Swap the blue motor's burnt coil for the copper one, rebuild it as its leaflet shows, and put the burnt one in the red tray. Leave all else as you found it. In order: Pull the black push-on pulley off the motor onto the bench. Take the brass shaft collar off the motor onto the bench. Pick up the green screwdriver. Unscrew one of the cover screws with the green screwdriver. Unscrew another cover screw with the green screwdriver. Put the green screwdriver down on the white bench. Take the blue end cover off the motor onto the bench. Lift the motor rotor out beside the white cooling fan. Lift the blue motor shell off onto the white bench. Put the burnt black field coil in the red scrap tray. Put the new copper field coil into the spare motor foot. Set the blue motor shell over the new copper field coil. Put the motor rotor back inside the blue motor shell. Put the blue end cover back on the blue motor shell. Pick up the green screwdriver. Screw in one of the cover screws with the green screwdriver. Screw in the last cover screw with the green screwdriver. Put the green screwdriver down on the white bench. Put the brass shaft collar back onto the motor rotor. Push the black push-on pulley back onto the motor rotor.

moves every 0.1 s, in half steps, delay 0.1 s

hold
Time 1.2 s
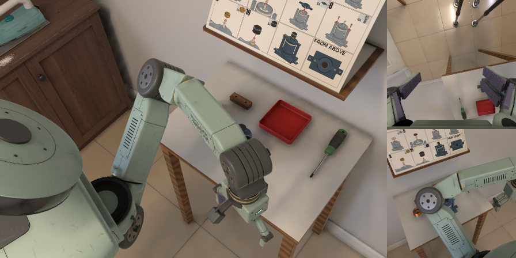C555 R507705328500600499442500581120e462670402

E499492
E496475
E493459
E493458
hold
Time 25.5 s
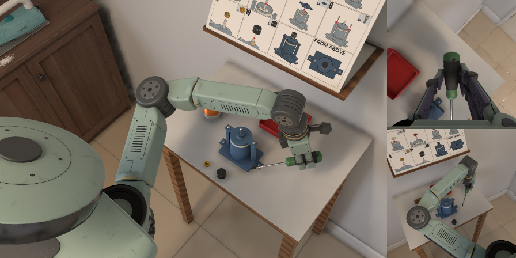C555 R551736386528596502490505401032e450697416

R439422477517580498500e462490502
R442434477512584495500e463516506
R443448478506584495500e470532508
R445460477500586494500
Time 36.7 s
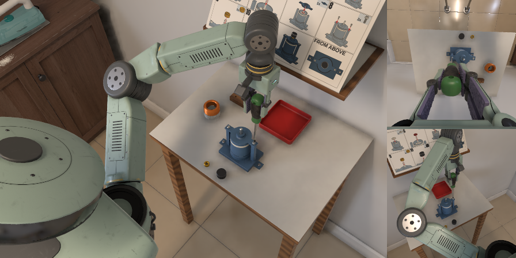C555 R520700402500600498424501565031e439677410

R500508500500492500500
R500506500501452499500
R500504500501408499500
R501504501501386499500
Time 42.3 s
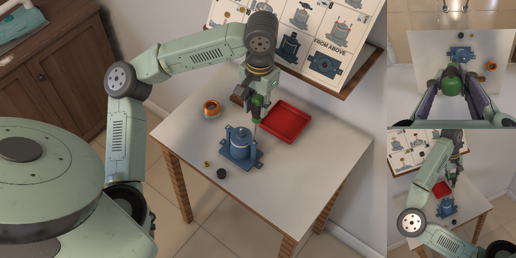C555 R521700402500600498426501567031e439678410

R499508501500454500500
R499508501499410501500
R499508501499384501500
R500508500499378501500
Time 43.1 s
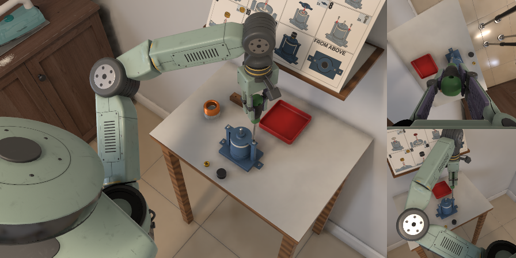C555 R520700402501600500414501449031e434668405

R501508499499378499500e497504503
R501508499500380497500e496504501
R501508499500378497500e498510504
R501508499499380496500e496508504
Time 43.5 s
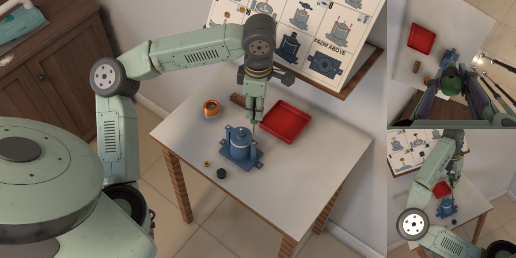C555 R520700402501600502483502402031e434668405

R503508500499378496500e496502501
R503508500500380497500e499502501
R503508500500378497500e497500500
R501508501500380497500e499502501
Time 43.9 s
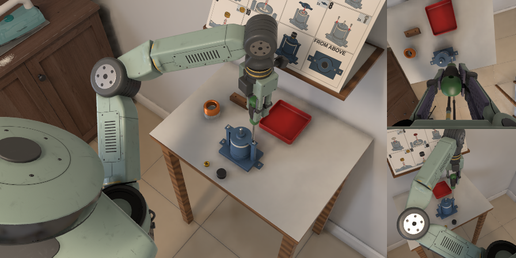C555 R520700402499600502571502430031e435668405

R501508501502378496500e501508504
R503508500501380499500e500500500
R504508502501380499500e500498500
R503508503501378499500e499496499
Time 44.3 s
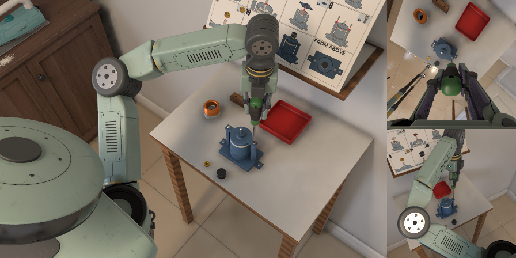C555 R520700402498600501600502498031e436668405

R503508503501380499500e500506503
R503508503501388499500e499500499
R501508501503424500500e496496496
hold
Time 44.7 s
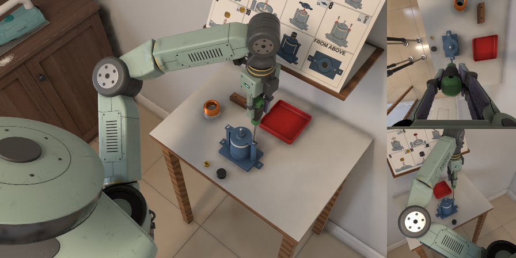C555 R520700402498600500569502572031e436667404

hold
hold
R500502503
R500496503500506500500
R501494504500546500500
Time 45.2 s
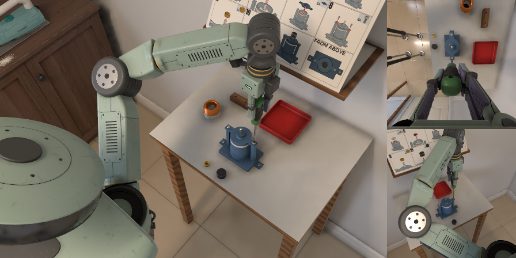C555 R520700402498600500568502573031e436667404

R503496503500590500500
R501500501500612500500
R501500499500618500500
R500500500500620500500e511528515
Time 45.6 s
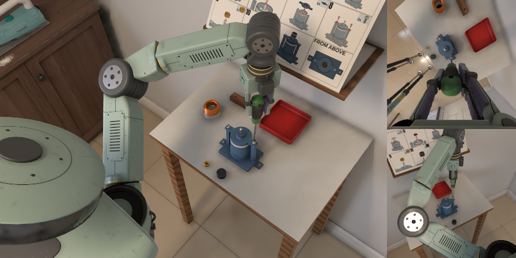C555 R520699402499600501598501519031e438672407

R500500500501618501500e507518510
R500500500501620501500e497504503
R500500500500618500500e493494498
R499500499500620500500e494500500
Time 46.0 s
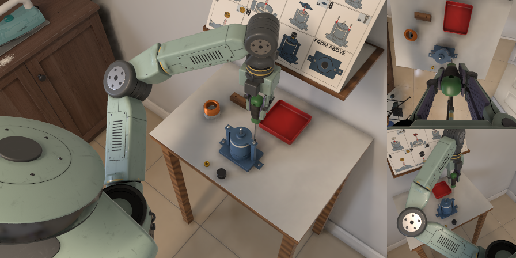C555 R521699402500600502579501438031e439676410

R499500499500620500500e494500500
R500500500499620501500e500506503
R500498500500618503500e500500500
R500500500500620500500e499502501
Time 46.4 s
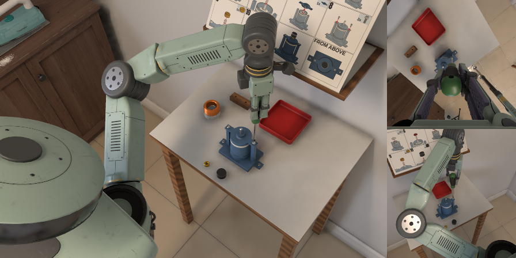C555 R520699402502600501505501400031e438677409

R500500500500620500500e499504501
R500500500500620500500e497498500
R501500501501618501500e503500500
R500500500501620501500e503500500
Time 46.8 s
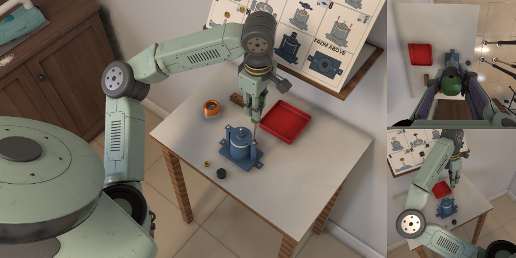C555 R520699402502600500428501431031e438677410

R500500500499618501500e503500500
R500498500499620501500e503500500
R500498500500620500500e503496497
R500500500500618500500e503496497
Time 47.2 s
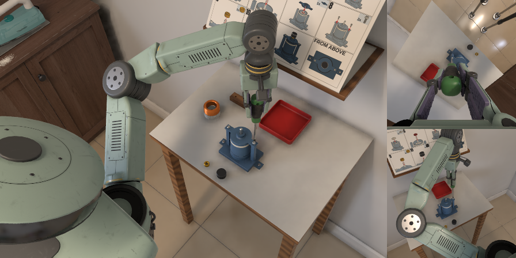C555 R520699402501600498402501520031e439677410

R499500501501610501500e504498499
R500500500500572500500
R500500500500528500500
hold
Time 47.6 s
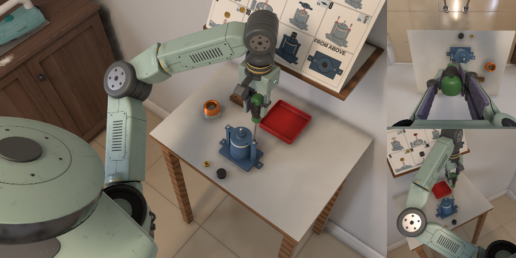C555 R520699402500600498426501567031e439677410

hold
R496502498500500500500
R495506497
R495508497
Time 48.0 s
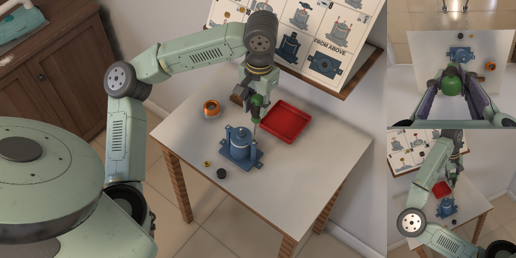C555 R520700402500600498426501567031e439677410

R499508499500492500500
R500506500500454500500
R500504500499410501500e480462480
R500502500499384501500
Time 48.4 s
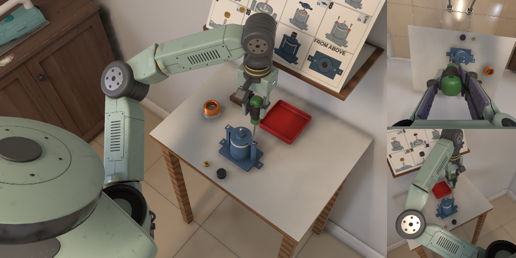C555 R520701402501600498413502549031e438677410

R500502500500382500500
R501502499500380500500e489476485
R501502499500382500500e500500500
R501502501499382501500e501506504
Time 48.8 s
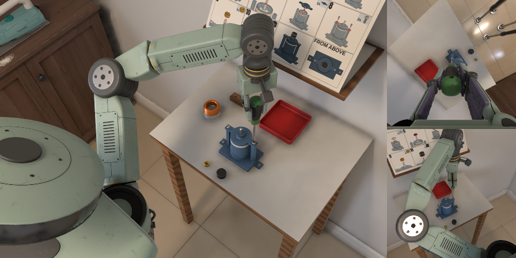C555 R520700402502600500410502457031e433669405

R501502501500380500500e500500500
R500502500500380500500e501502501
R500502500500382500500e503504503
R501502501500382500500e501500501
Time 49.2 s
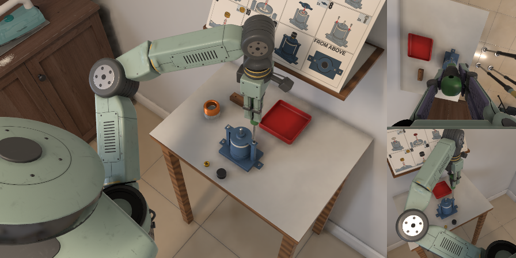C555 R520700402502600501473501404031e434669405

R501502501500380500500e503500500
R501502501500380500500e504504502
R499502501500380500500e500496497
R499502501500382500500e501498499
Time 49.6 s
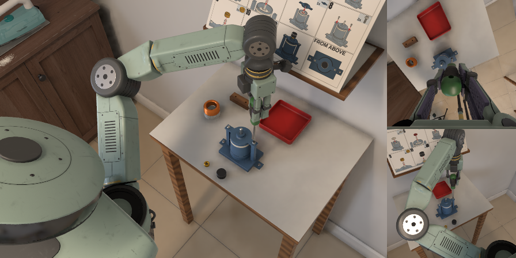C555 R520700402501600502546501411031e434669405

R499502501500380500500e504502502
R500502500500382500500e506500500
R500502500500380500500e506500500
R500502500500382500500e503500500
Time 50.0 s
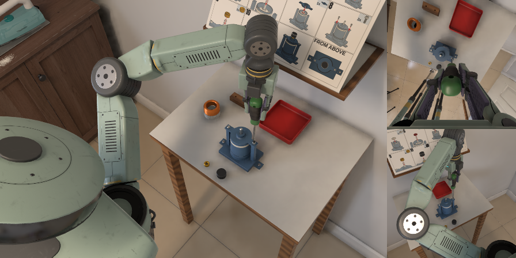C555 R520700402500600502597501477031e435669405

R499502501500380500500e500496497
R499502501500382500500e503502500
R500502500500390500500e499494496
R500502500501428501500
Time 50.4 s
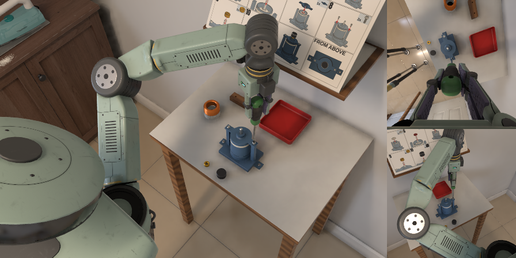C555 R520700402499600500576501565031e435668405

hold
hold
hold
R499496501
R500490500500508500500
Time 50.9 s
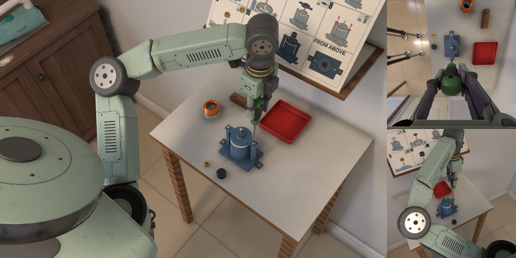C555 R520700402498600500567501574031e435667404

R500490500501548501500
R503494500501592501500
R503498500499616501500e520548528
R503500500499620501500
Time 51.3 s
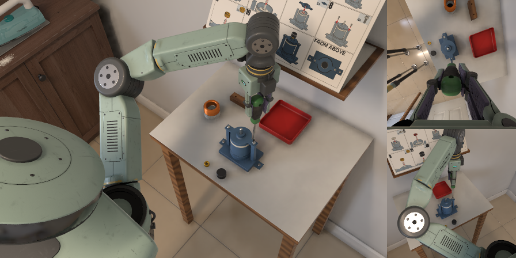C555 R520699402498600501592501539031e436669405

R500500500500620500500e511528515
R500500497500618500500e504516507
R499498499500616500500e496502501
R500500500500620500500e500504503
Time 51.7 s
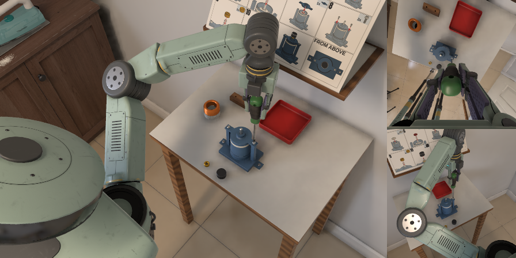C555 R520699402500600502585501447031e439676409

R500500500501620501500e496502501
R500500497501620501500e493496498
R499500499499618501500e497500500
R499500499499618501500e496502501
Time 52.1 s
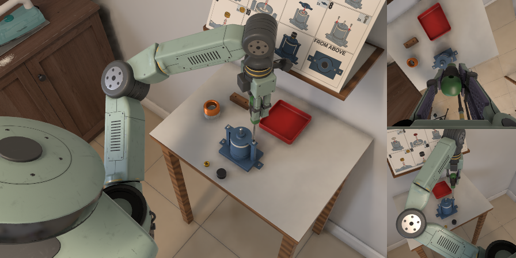C555 R520699402501600502526502404031e438676409

R500500500500620500500e500506503
R500498500500620500500e499504501
R500498500500618500500e497500500
R499500501500620500500e500500500
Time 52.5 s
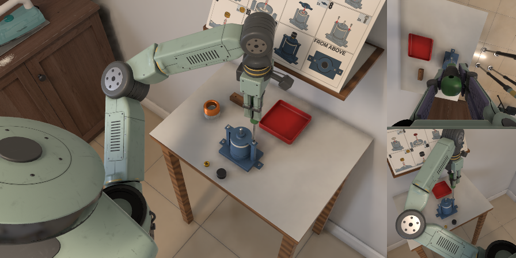C555 R520699402502600500445501417031e438677410

R497500500501620501500e500500500
R500500500500620503500e500494497
R500500500500620503500e506500500
R500500500499620501500e503500500
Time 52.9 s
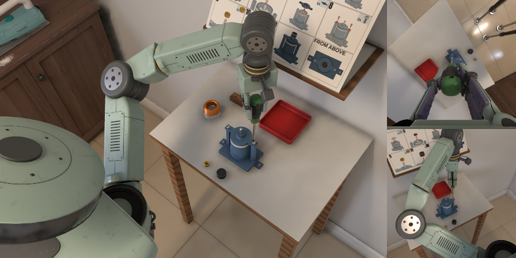C555 R519699402501600498400501499031e438677410

R499500501500618500500e500494497
R499498501500612500500e501498499
R500502500500572500500
R500506500
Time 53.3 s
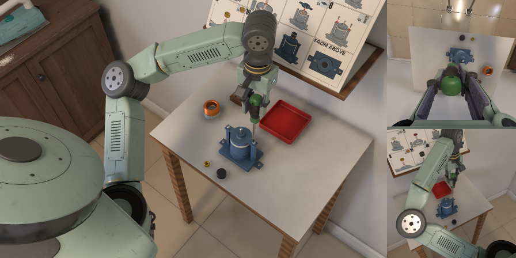C555 R519699402500600498424501566031e438677410

R500508500
R500508500500492500500
R500506500500454500500
R500504500500410500500
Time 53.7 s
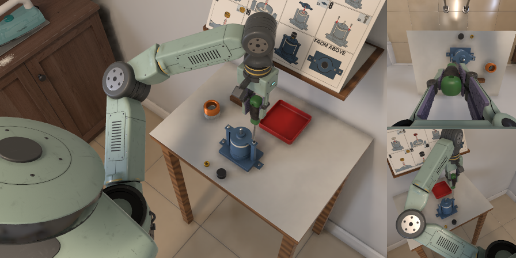C555 R519700402500600498423502563031e438678410

R499502499500384500500e481466482
R500502500500380500500
R500502500499382501500e487468482
R500502500499382501500e492480488
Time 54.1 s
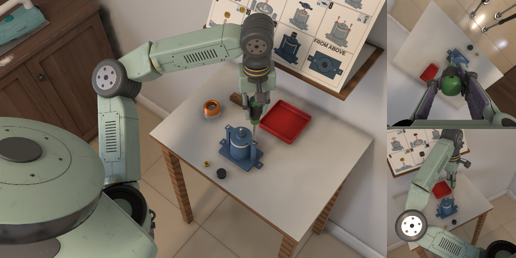C555 R520700402502600499401502487031e434672407

R501502499501382501500e500496497
R501502499500382500500e503504503
R501502501499380501500e503500500
R501502501499382499500e503500500
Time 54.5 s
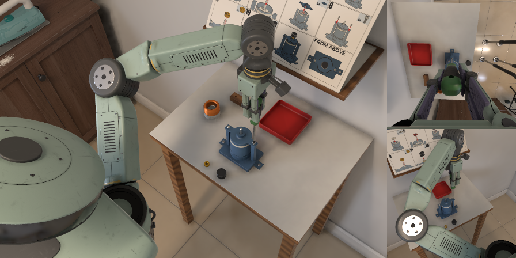C555 R520700402502600500454501411031e433669405

R500502500500382500500e504504502
R500502500500382500500e504502502
R501502501500380500500e503498500
R501502501500382500500e504498499
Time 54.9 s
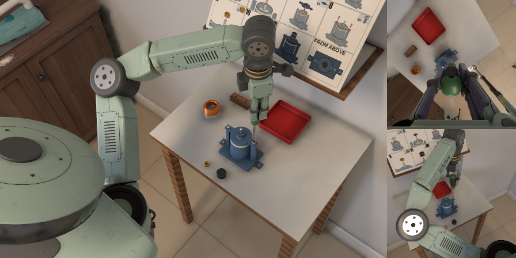C555 R520700402501600502537501407031e434669405

R501502501500382500500e503496497
R500502500500382500500e503500500
R499502501501380499500e504506504
R499502501501382499500e501498499
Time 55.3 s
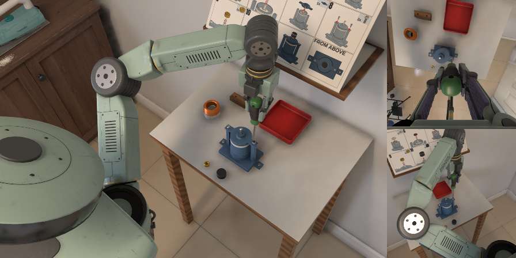C555 R520700402500600502594501467031e435669405

R500502503500382500500e501498499
R500502503500382500500e500496497
R499502501500380500500e501502501
R499502501501386499500e497496497
